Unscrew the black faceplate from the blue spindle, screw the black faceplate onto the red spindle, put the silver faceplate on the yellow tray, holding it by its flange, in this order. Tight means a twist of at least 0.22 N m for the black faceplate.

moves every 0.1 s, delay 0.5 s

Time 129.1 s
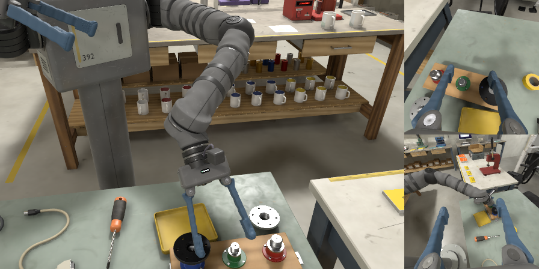C532 R444543412589544495500490401124e329570389 L514629356530571436406512469089e525560472

L474503476
L486503466
L503503464
L518503468
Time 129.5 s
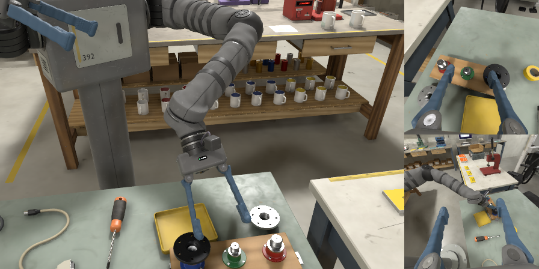C532 R444543412589544495500490401124e329570388 L511629366531570436406512469088e530557476

L530503480
L537503493
L536503510
L532503523
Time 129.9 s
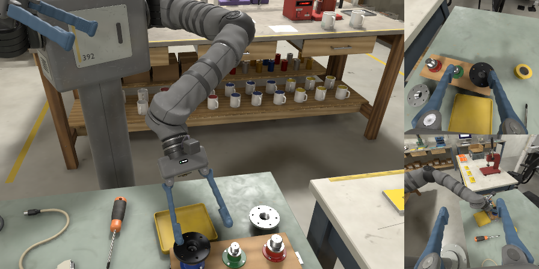C532 R444543412589545495500490401124e329570388 L502629360530571437406513469088e523557470

L517503533
L503503537
L486503533
L473503525e501489501
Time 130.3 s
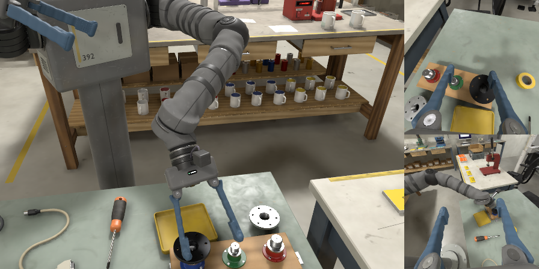C532 R444543412589544495500490401124e329570389 L508629353530572437405512470089e521560468

L466503510
L464503495
L470503482
L479503474
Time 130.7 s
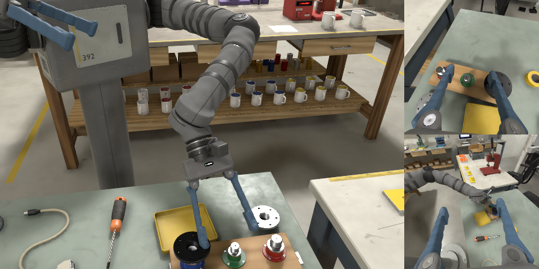C532 R444543412589544495500490401124e329570388 L515628361530571436406512469089e529559475

L489503476
L496503481
hold
hold
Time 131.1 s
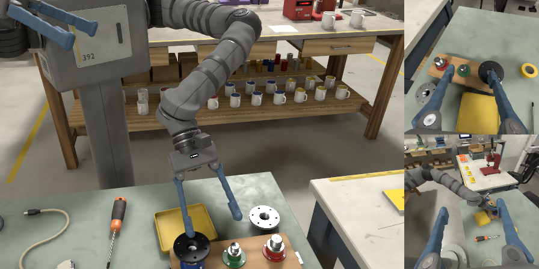C532 R444543412589544495500490401124e329570388 L506628366531571436406513469088e528556475

hold
hold
L504503492
L510503486
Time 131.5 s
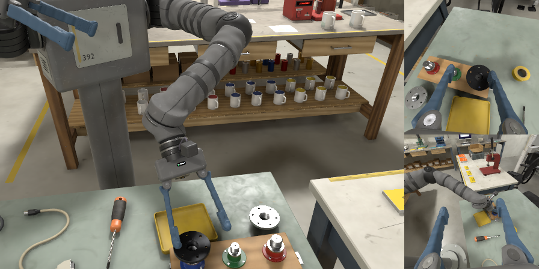C532 R444543412589545495500490401124e329570388 L502628358530571437406513469088e522558469

L521503483
L531503486
L537503497
L538503510
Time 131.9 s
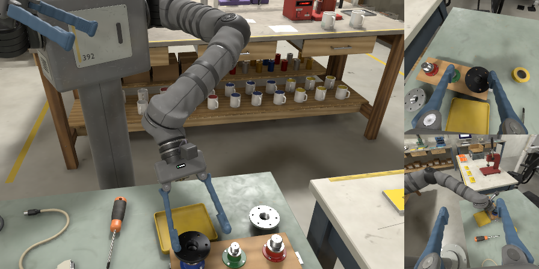C532 R444543412589544495500490401124e329570388 L501628357530571437406513469088e521558468

L530503524
L519503534
L502503537
L487503534
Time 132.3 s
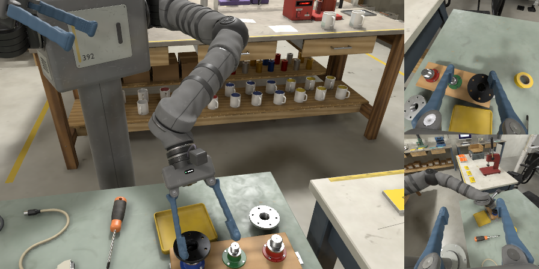C532 R444543412589544495500490401124e329570389 L507628353530572437406512470089e520560467

L473503523
L466503511e489493490
L465503494
L469503480
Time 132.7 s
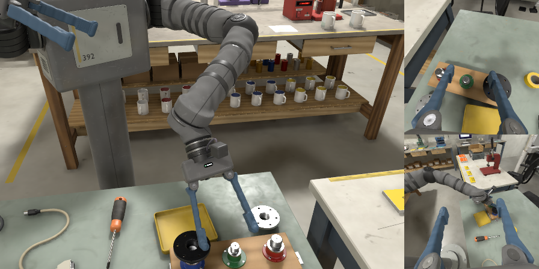C532 R444543412589544495500490401124e329570388 L515628359530571436406513469089e527559473

L482503469
L497503464
L514503467
L527503475
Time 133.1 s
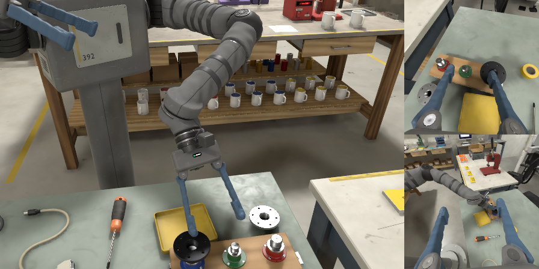C532 R444543412589544495500490401124e329570388 L508628366531571437406513469088e530557476

L535503489
L538503504
L533503519
L524503530
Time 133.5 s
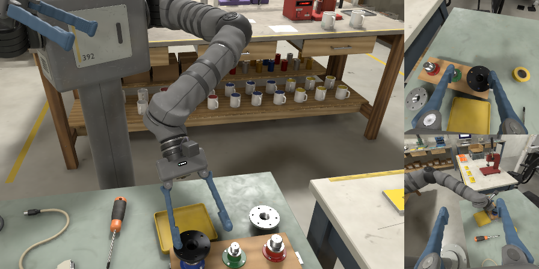C532 R444543412589545495500490401124e329570388 L503627357530571437406513469088e522558469

L512503533
L502502530
L498497520
L497492511
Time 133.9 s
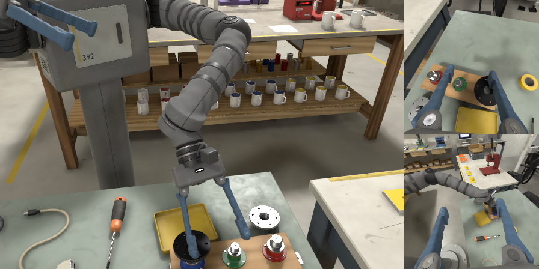C532 R444543412589544495500490401124e329570389 L512627354530571437406513469089e522560469

L488491499501505501500
L477493490500510504500e498498498
L467499484499514507500
L463503481499516508500
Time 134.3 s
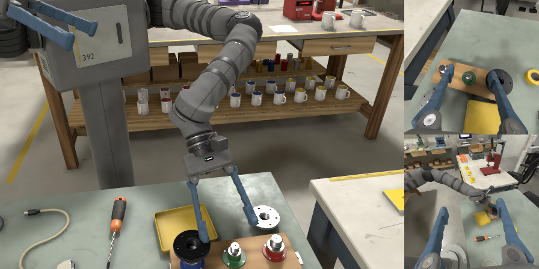C532 R444543412589544495500490401124e329570388 L515627363530571436406512469089e530558476

L461506480498517508500
L462509481498517508500
L472517487498512506500
L485521493499507504500
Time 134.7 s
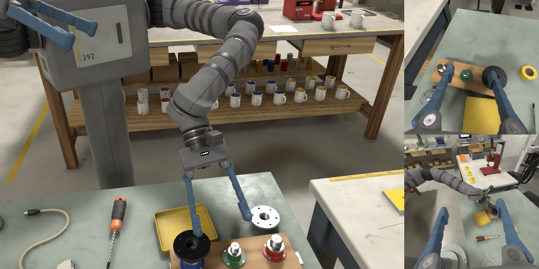C532 R444543412589544495500490401124e329570388 L511625363525572435404511475088e531557477

L494523498
L498519499
hold
hold
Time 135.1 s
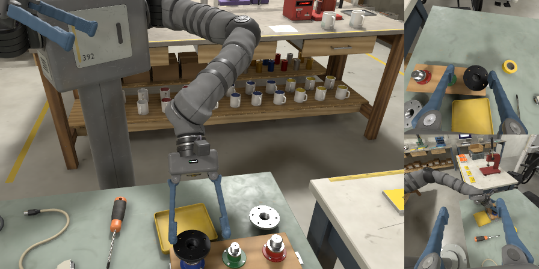C532 R444543412589545495500490401124e329570388 L499627356507572431400502492088e529561475

L500502500
hold
hold
hold
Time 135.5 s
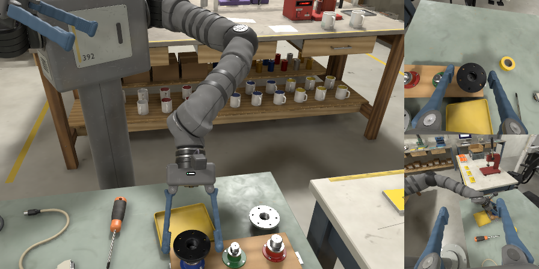C532 R444543412589544495500490401124e329570388 L496634355503572431400500496088e528567475

L500500500500500500477
hold
hold
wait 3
L501500500500496500500
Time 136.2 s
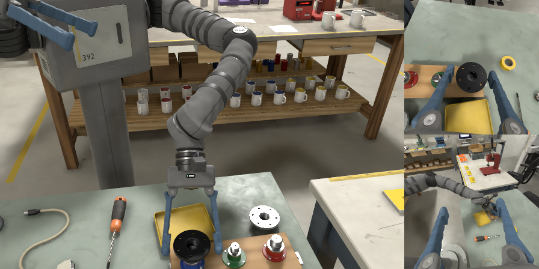C532 R444543412589544495500490401124e329570388 L496635355503572431400500496088e527568474

L502500500500489500500
L502500500500482500504
L503500500500477500500
L503500501500475500500
L503499501500475500500e476490481
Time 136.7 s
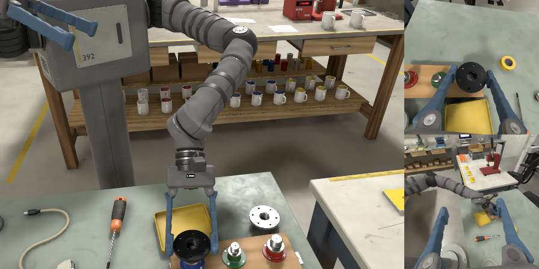C532 R444543412589544495500490401124e329570388 L496635355503572431400500496072e527568474

L502499501500475500500e472484479
L502500501500475500500e468480477
L503500501500475500500e464480477
L503499501500475500500e462484478
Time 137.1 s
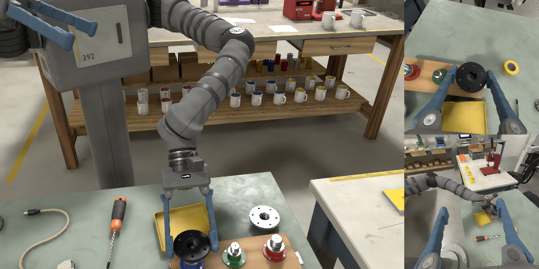C532 R444543412589545495500490401124e329570388 L497635355513572432402500481072e525567472

L503499501500475500500
L503499502500475500500
L503499502500475500500
L502499502500475499500
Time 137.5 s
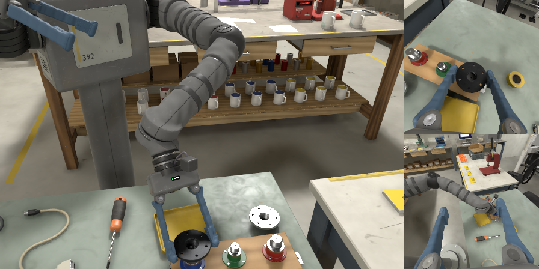C532 R444543412589545495500490401124e329570388 L497635355531572438411500455072e516564465

L502497502500479499500
L501495501
L500493501
L500493500
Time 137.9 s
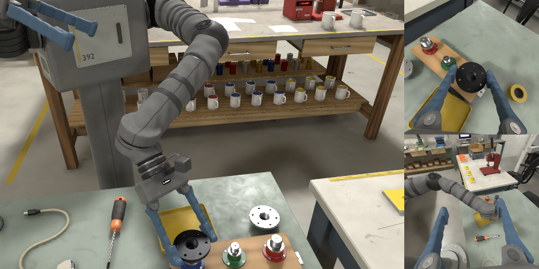C532 R444543412589545495500490401124e329570388 L498635356547572449426500432072e505560459

hold
L499497500
hold
hold
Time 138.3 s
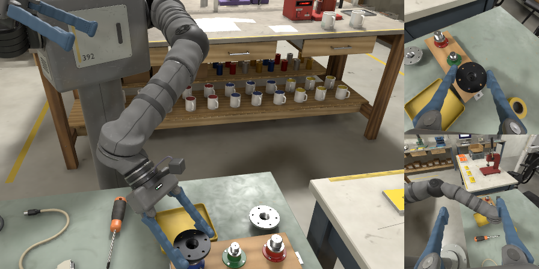C532 R444543411589545495500490401124e329570388 L499634356558572462445500417072e493562454

hold
L500494500
L502489500500499500500
L511487502500497500500
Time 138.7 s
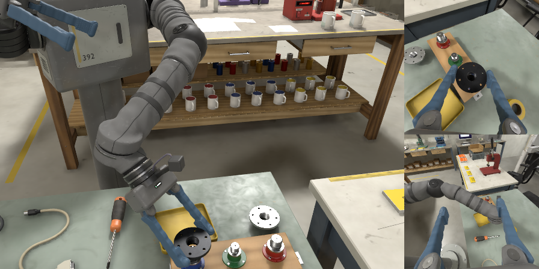C532 R444543412589544495500490401124e329570388 L499633356559572463446500416072e492561454

L523488504500495501500
L539491507500492500500
L551493508500490500500
L558495510500489500500
L561497510500488500500
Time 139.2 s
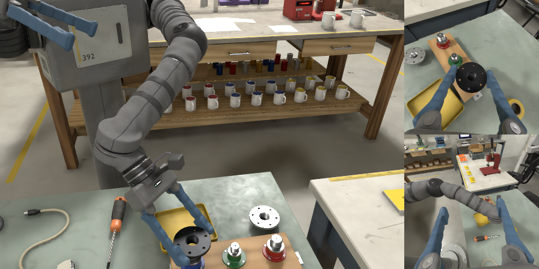C532 R444543412589544495500490401124e329570388 L499632356559572462446500416072e492560454

L562500511500488500500
L561502510500488500500
L557504510500489499500
L551507509500491499500
